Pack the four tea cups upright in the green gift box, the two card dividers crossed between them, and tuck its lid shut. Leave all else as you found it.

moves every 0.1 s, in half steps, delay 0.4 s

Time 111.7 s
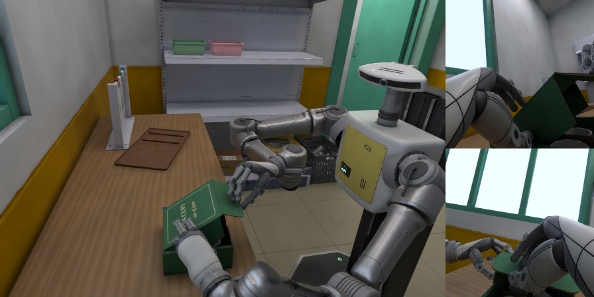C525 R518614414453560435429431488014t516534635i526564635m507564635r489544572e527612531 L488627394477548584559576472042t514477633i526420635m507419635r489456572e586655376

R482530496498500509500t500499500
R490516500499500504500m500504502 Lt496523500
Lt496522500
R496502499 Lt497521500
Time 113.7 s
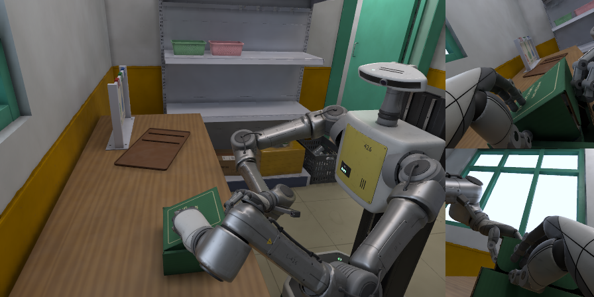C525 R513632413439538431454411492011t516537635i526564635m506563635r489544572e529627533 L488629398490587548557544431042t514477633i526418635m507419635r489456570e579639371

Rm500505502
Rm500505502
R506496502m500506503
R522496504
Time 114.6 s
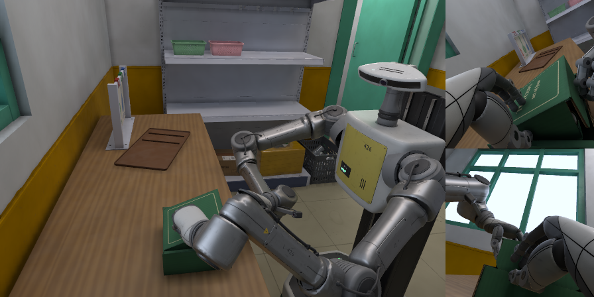C525 R516633414439538431454411492012t516536635i526564635m507565636r489544572e530629533 L488629398492590544556540428042t514477633i526417635m507419635r489456570e578637370

R505496507e499496502 L502516504496500499500
R519488518m500499500e498494506 L502516504488500499500
R527478531e496494518 L502516504482502496500
R523470546e494488531 L501516508478506496500
R514464557e491482547 L501514511474506495500
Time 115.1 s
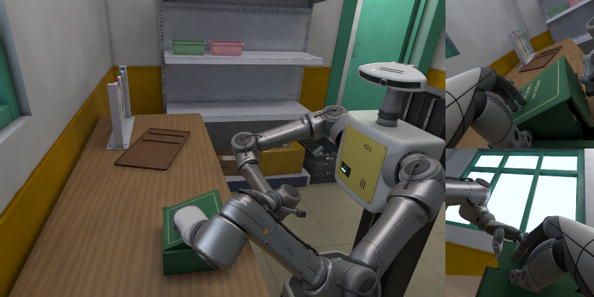C525 R517632414439538431454411492012t516537635i526564635m507566635r489544572e530629532 L488629398492590544556540428042t514477633i526417635m507419635r489456570e578637370

R507460562e492478552 L501514511471506495500
R503462561e494478556 L503516510471506495500
R501468554e496478550 L503516510471506495500
R500478538 L503516510471506495500
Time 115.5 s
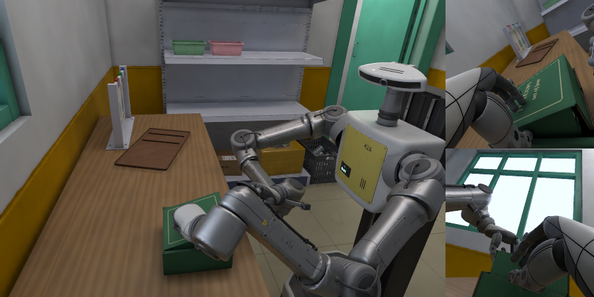C525 R522628420439538431454412492012t516536635i526564635m507565635r489544572e529627537 L488629399493594535555532423043t514477633i526418635m507419635r489456570e577634370

R501488518 L504516508474506497500
L505514504481504498500t499504500
L504512501491502498500
L503510500
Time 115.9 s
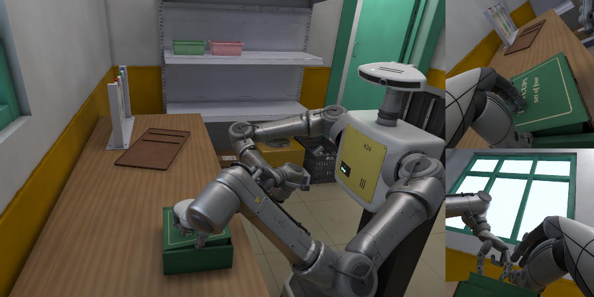C525 R523620433439538431454412492012t516536635i526564635m507565635r489544572e528622548 L488631400498599514553513416044t514479634i526420635m507419635r489456570e574629371

hold
hold
R503496505t500498500i500503500m500503500 L503492500i500499500
R504494508t499494500i500506500m500506500 L503478500t499504501i500495501m500495501r500500501
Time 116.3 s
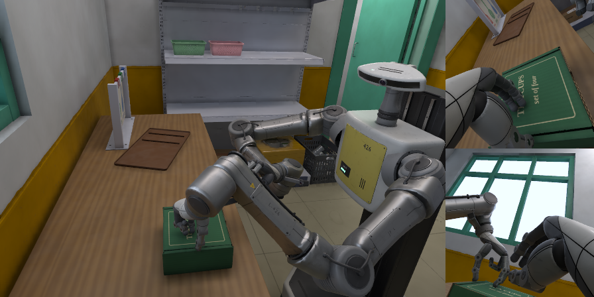C525 R523619435439538431454412492012t516536635i526564635m507565635r489544572e527622551 L489632400500600501550501414048t513483634i526420635m507419635r489456570e572626372

R507492511t499491500i500509500m500509500 L507452498t499507500i500489500m500490500
R510490516t498489500i500511500m500511500 L514434488t499508500i500488500m500488500r500500502e498448483
R512486520t498489499i500512500m500511500 L528432471e518440461
R514484521t499491499i500510500m500509500 L539438454e530444452
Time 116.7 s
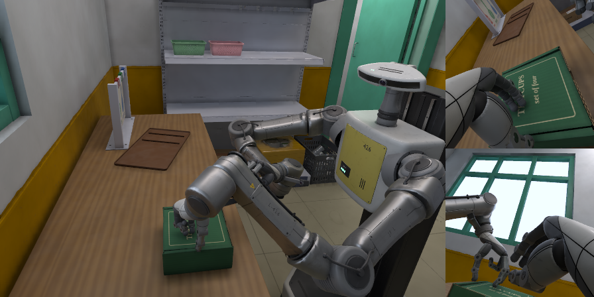C525 R523619436439538431454412492014t516536635i526565635m507566635r489544572e527621551 L489631399500600501550501414048t513483634i526419635m507419635r489456570e572626372

R514486518 L542446447e533450455
R508488516 L540454450500500500500e535454459
R506492512m500501500 L531466463e524468473
R505494509 L520478478e513482487
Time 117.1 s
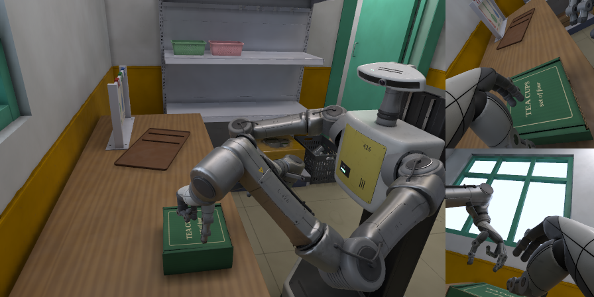C525 R525616439439538431454412492039t514523634i526579635m507579635r489544572e527621553 L493618395500600500550500414068t512491634i526407636m507407635r489456571e574617367

R502496507 L509490492e505494497
R502498504 Le499498502
hold
L502498501
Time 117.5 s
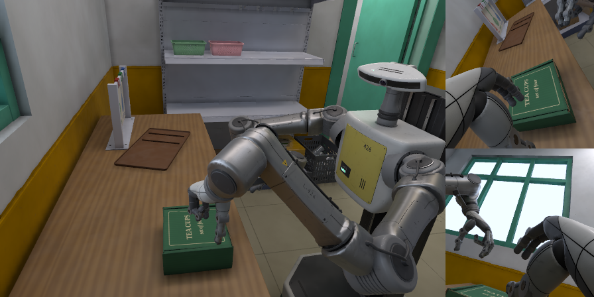C525 R527614442439538431454412492047t514520634i526583635m507582635r489544572e527619555 L500610385500600500550500414069t512492634i526407636m507407635r489456572e581607358

hold
hold
hold
hold
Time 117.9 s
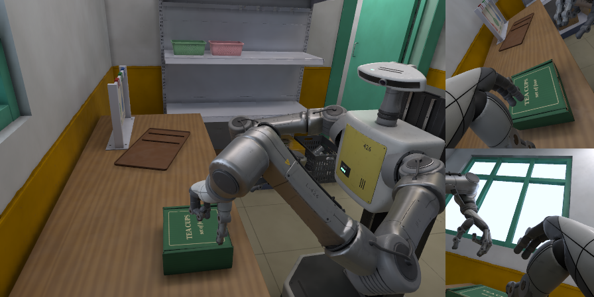C525 R527614442439538431454412492047t514519634i526583635m507583635r489544572e527619556 L500609384500600500550500414069t512492634i526407636m507407635r489456572e582606357

hold
hold
hold
hold
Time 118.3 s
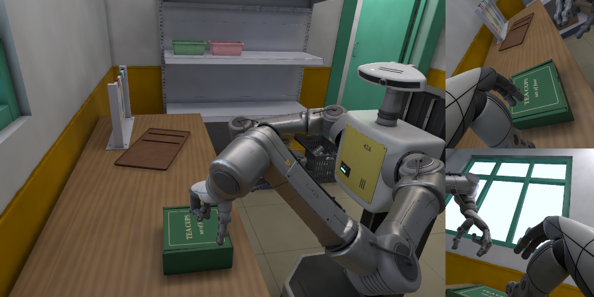C525 R527614442439538431454412492047t514519634i526583635m507583635r489544572e527619556 L500609384500600500550500414069t512492634i526407636m507407635r489456572e582606357

hold
hold
hold
hold
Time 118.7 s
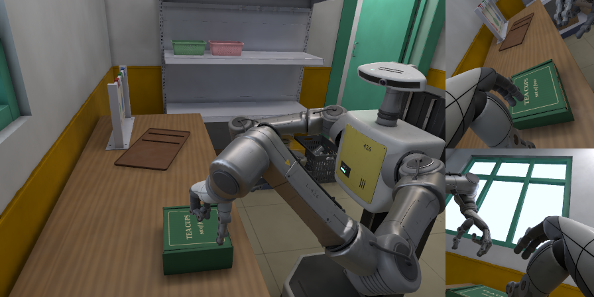C525 R527614442439538431454412492047t514519634i526583635m507583635r489544572e528619556 L500609384500600500550500414069t512492634i526407636m507407635r489456572e582606357

done
